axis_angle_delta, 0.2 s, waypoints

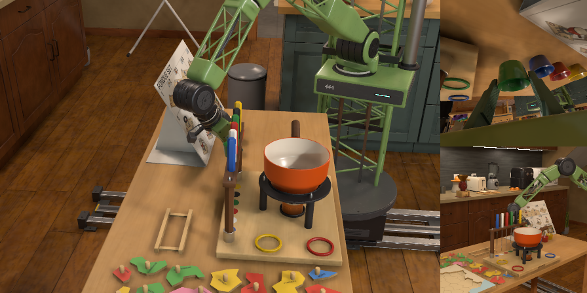R 832 -205 65, -48 30 -83, -54 -84 1, 56. Base. Camera 2196 350 885, -80 -35 -49, -40 92 0

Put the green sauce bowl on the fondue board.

position: -2.5 1.9 0.9; rotation: 0.03 -0.02 -1.00 14.5; gripper: 4.7
base: 0.0 0.0 0.0
